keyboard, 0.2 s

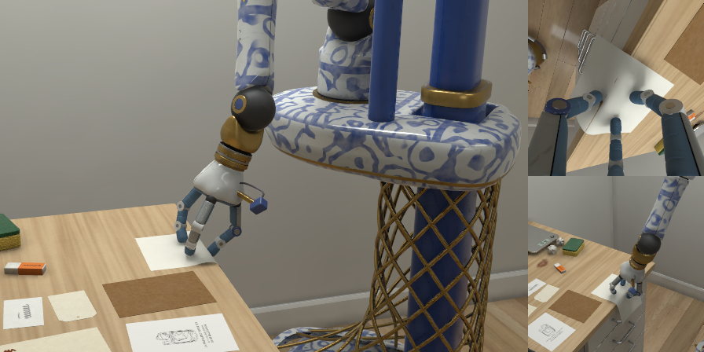R -104 593 1386, -37 92 -13, -87 -39 -30, 46, tips 0 -31 147, 26 16 147, -27 15 146. Camera 1362, 1 32 95, 100 -2 0

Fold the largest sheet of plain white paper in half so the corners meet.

> f1 s1 k2 j6 z2 index 0 -1 0
